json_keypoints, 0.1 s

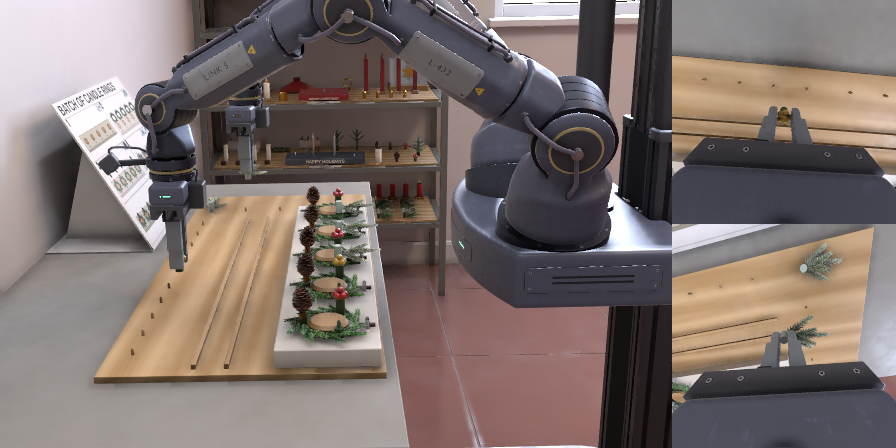R 545 -277 114, 1 0 -100, -12 -99 0, 11. L 607 138 71, 0 0 -100, -1 -100 0, 19. Base. Camera 373 1279 459, 0 -96 -29, -100 0 -2
{"right": {"points": [544.7, -277.4, 233.8, 547.1, -261.9, 113.8, 543.5, -292.4, 113.7]}, "left": {"points": [606.7, 137.3, 191.2, 606.8, 118.1, 71.1, 607.0, 157.5, 71.3]}, "base": [0.0, 0.0, 0.000]}

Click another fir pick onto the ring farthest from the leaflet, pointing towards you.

{"right": {"points": [529.6, -215.4, 246.0, 533.2, -202.8, 126.0, 525.9, -229.5, 126.1]}, "left": {"points": [579.8, 179.2, 203.5, 579.4, 164.6, 83.4, 579.6, 195.1, 83.6]}}
